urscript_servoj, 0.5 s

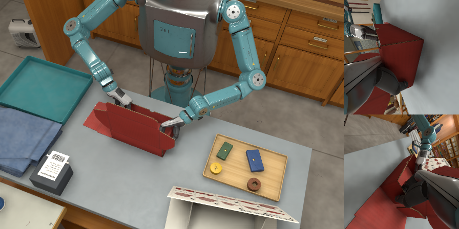R joints 60 42 -65 101 73 -54 -41, 506 -118 47, 26 -2 -97, 9 100 0, 0, tips 15 39 124, 21 51 126, 3 51 124. L joints 45 35 -53 96 45 -37 -63, 593 116 37, 78 4 -63, 1 100 8, 4, tips 15 -38 122, 20 -57 124, 3 -57 125. Torso joints 281. Base. Camera 1305 332 1337, -55 -15 -82, -31 95 3
servoj([1.0440, 0.7343, -1.1292, 1.7639, 1.2758, -0.9439, -0.7147]) # right
rq_move(255) # right
set_thumb([0.015, 0.039, 0.124]) # right
set_index([0.021, 0.051, 0.126]) # right
set_middle([0.003, 0.051, 0.124]) # right
servoj([0.7813, 0.6081, -0.9205, 1.6752, 0.7855, -0.6430, -1.1057]) # left
rq_move(244) # left
set_thumb([0.015, -0.038, 0.122]) # left
set_index([0.020, -0.057, 0.124]) # left
set_middle([0.003, -0.057, 0.125]) # left
set_torso([0.281])
set_base([0.000, 0.000, 0.0000])

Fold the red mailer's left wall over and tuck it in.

servoj([1.0417, 0.7289, -1.1338, 1.7525, 1.2728, -0.9425, -0.7218]) # right
set_thumb([0.019, 0.065, 0.112]) # right
set_index([0.019, 0.029, 0.115]) # right
set_middle([0.004, 0.045, 0.121]) # right
servoj([0.8451, 0.6580, -1.0171, 1.5830, 1.1326, -0.5157, -1.3957]) # left
rq_move(255) # left
set_thumb([0.021, -0.044, 0.121]) # left
set_index([0.021, -0.057, 0.124]) # left
set_middle([0.004, -0.052, 0.122]) # left
set_base([0.000, 0.000, 0.0003])
